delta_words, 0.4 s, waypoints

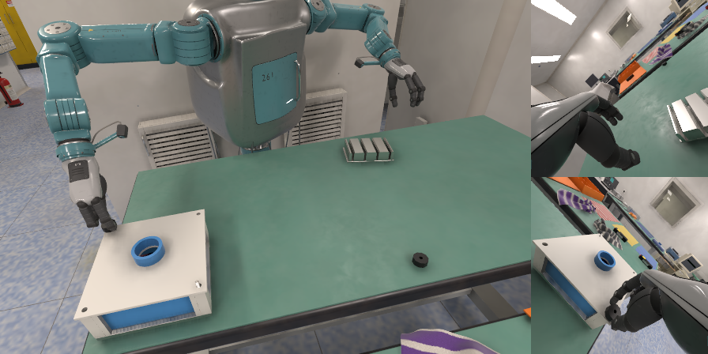R -358 396 441, 0 100 -1, 29 -1 -96, 7, tips 4 31 125, 26 61 126, 7 45 71. L 405 372 884, 14 94 -31, -37 34 87, 61, tips 15 -9 125, 21 -85 125, 4 -85 125. Base. Camera 503, -5 57 82, 100 8 0

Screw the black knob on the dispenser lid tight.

R right 0 cw 1 close 7t515507498i491495498m500500499 L right 0 open 1t500500500i500500500m500500500 B500500500
